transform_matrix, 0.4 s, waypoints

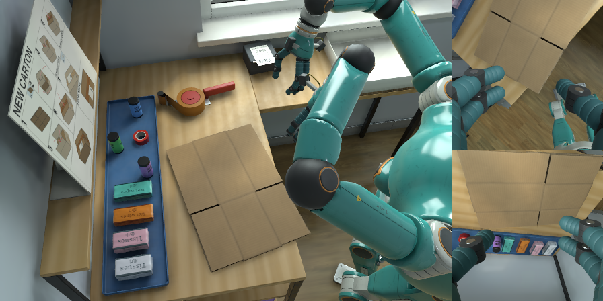R 500 -130 362, 16 36 -92, -78 62 11, 65, tips 0 -43 146, 12 40 147, -12 40 147. L 402 27 372, 32 16 -94, -33 -91 -27, 52, tips 0 38 146, 12 -31 147, -12 -31 147. Base. Camera 322 666 1144, 25 -53 -81, -92 -40 -2
right matrix: -0.605 -0.779 0.162 0.500 -0.697 0.617 0.364 -0.130 -0.384 0.107 -0.917 0.362; gripper: 0.065; thumb: 0.000 -0.043 0.146; index: 0.012 0.040 0.147; middle: -0.012 0.040 0.147
left matrix: 0.889 -0.332 0.316 0.402 -0.394 -0.905 0.160 0.027 0.233 -0.267 -0.935 0.372; gripper: 0.052; thumb: 0.000 0.038 0.146; index: 0.012 -0.031 0.147; middle: -0.012 -0.031 0.147
base: 0.000 0.000 0.000

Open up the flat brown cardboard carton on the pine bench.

right matrix: -0.398 -0.911 0.106 0.565 -0.811 0.403 0.423 -0.107 -0.428 0.083 -0.900 0.298; gripper: 0.070; thumb: 0.000 -0.044 0.146; index: 0.012 0.043 0.146; middle: -0.012 0.043 0.146
left matrix: 0.774 -0.471 0.423 0.424 -0.582 -0.792 0.185 -0.023 0.248 -0.389 -0.887 0.302; gripper: 0.033; thumb: 0.000 0.024 0.143; index: 0.012 -0.022 0.145; middle: -0.012 -0.022 0.145
base: -0.001 0.000 0.000
